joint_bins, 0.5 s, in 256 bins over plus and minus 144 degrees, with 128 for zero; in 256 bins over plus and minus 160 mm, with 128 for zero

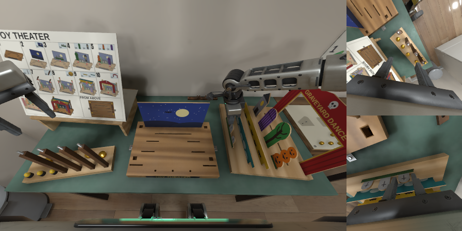R joints 91 36 -122 87 -96 71 -31, 468 -261 59, -3 -26 -97, 100 -9 0, 37. L joints 144 87 -127 132 -77 101 -89, 289 330 286, 0 0 -100, -71 70 0, 60. Torso joints 424. Base. Head 0 52. Camera 115 0 530, 61 0 -79, 0 -100 0

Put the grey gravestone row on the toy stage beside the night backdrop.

128 127 127 128 128 127 128 0 128 128 128 128 128 128 128 138 128 128 128 128 128 128
